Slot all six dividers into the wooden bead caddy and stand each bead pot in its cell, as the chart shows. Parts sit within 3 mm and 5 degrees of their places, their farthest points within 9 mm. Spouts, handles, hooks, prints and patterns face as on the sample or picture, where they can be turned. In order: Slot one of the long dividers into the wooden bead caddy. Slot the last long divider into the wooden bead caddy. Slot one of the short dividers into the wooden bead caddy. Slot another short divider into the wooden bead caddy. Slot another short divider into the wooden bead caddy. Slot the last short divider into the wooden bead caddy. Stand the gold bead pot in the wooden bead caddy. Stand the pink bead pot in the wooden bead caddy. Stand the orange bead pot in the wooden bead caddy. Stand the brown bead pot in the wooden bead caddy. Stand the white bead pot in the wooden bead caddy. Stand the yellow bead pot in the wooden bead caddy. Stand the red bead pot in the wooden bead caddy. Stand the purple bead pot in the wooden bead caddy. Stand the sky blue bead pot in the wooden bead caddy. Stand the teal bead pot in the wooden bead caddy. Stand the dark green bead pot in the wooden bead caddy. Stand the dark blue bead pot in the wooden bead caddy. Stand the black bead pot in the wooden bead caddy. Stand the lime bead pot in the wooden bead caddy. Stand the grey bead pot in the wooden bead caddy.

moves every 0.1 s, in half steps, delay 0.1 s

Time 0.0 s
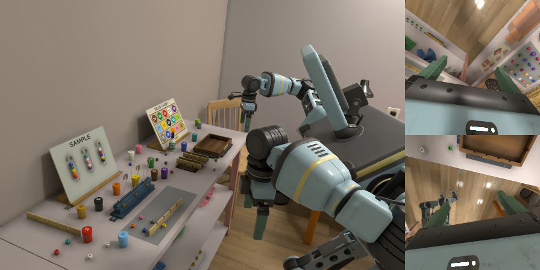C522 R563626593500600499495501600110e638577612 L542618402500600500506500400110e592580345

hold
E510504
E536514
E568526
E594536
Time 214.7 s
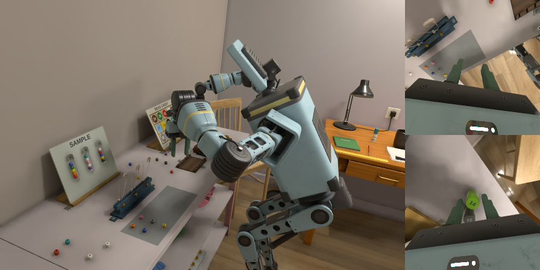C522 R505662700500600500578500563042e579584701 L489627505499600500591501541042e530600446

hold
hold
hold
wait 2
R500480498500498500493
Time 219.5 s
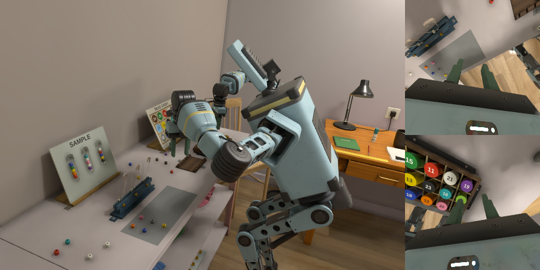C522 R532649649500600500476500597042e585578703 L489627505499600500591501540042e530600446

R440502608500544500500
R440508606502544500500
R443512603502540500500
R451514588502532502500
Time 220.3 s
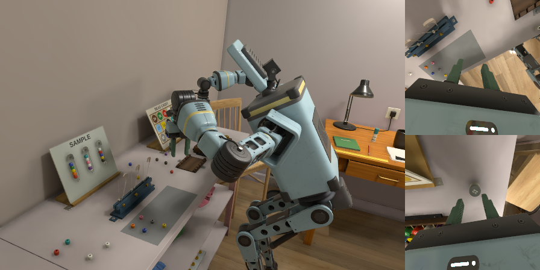C522 R510651687500600499525501597042e584584704 L489627505499600500591501540042e530600446

R498504502
hold
hold
R500520500500498500500
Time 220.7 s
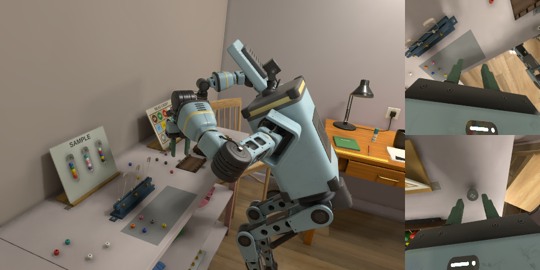C522 R509653689500600500526500597042e583584704 L489627505499600500591501541042e530600446

R500538500
R500544500
R500532500
R500518500
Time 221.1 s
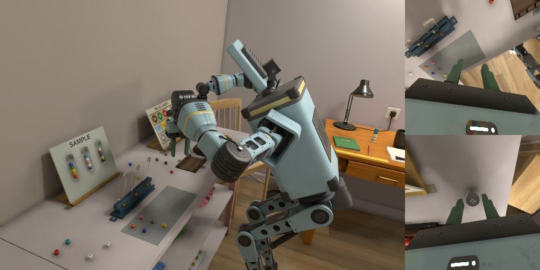C522 R509660689500600500525500597042e582587704 L489627505499600500591501540042e530600446

hold
R500500500
R500500500500500500483
hold
hold
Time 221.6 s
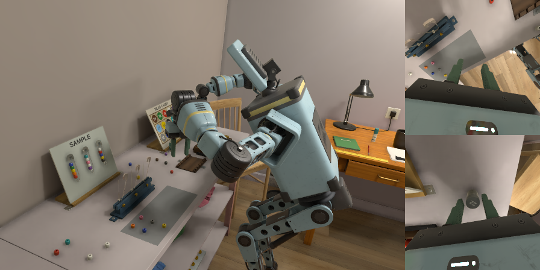C522 R509662689500600500525500597035e582587704 L489627505499600500591501540042e530600446

hold
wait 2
R500482500500500500490e507500503
R500462500500494500500
R502444498500472500500
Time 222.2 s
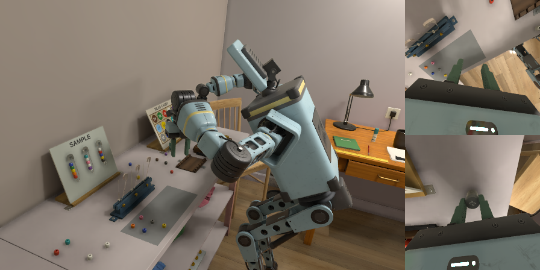C522 R509661689500600500525500597028e582588705 L489627505499600500591501540042e530600446

R505434493500446500500
R510432486500426500500
R517438479500416498500
R521448470500412498500
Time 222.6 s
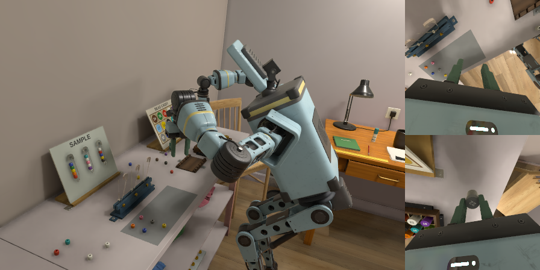C522 R510648687499600500490500600028e585583705 L489627505499600500591501541042e530600446

R524456463500410498500e515494505
R528466461500410498500
R530478460500410500500
R531484456500410500500
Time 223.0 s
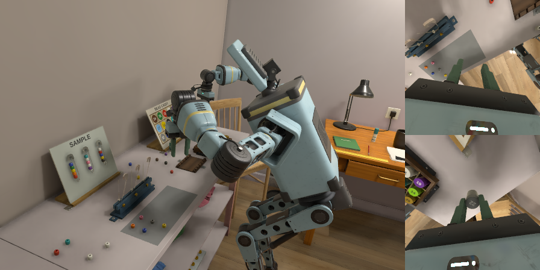C522 R515638680500600500431500573028e588581705 L489627505499600500591501540042e530600446

R531488456500410498500
R531492456500410498500e505504503
R531496456500410500500e505510505
R531500458500410500500e505510505
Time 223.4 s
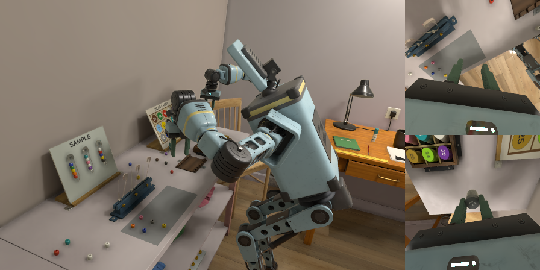C522 R521635672500600500403500522028e590580706 L489627505499600500591501540042e530600446

R531500456500410498500
R531500456500410498500
R531502456500410500500
R530502454500410500500e496506501
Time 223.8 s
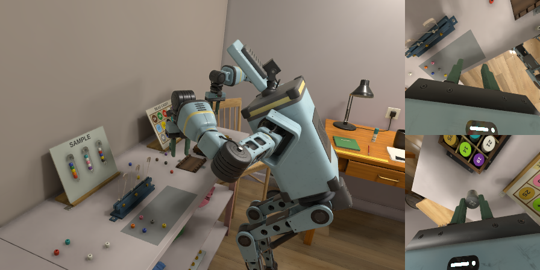C522 R528635663500600500410500457028e591581707 L489627505499600500591501541042e530600446

R532502452500410498500e492510501
R534504451500410498500e489506498
R536506449500410500500e489506498
R537506447500412500500
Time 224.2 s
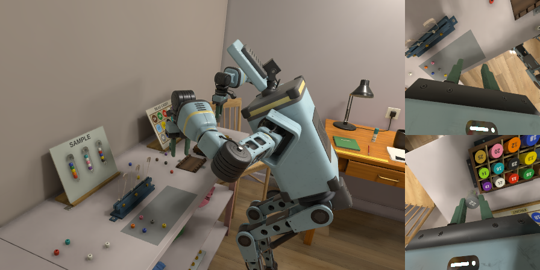C522 R536635652500600500464500407028e590582707 L489627505499600500591501540042e530600446

R537506447500418498500
R536508451500430498500
R531512456500444500500e478508492
R523516468498464500500e483510493
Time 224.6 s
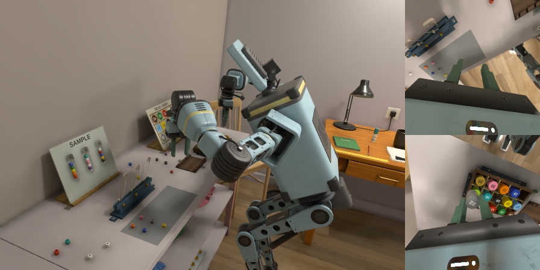C522 R544637641500600501523501403028e586582705 L489627505499600500591501540042e530600446

R517516479498484498500e489506496
R508510490
R501504496500500500500
hold
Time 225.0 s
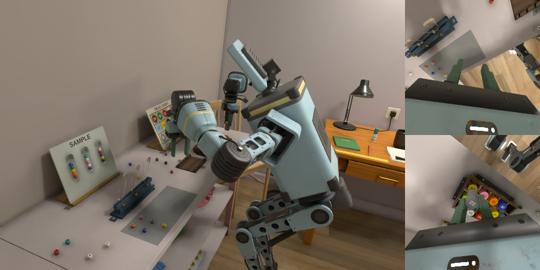C522 R548640636500600500539500408028e583583704 L489627505499600500591501540042e530600446

hold
hold
B500503500
B500508500
B500515500
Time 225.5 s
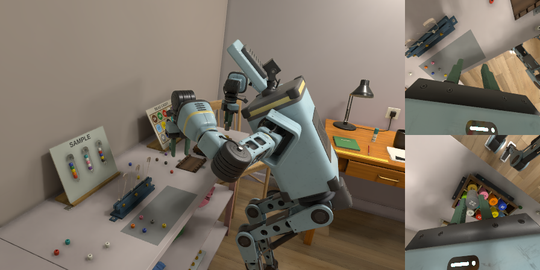C522 R547640635500600500539500408028e583583703 L489627505499600500591501540042e530600445

B500521500
B500526500
B500530500
B500533500
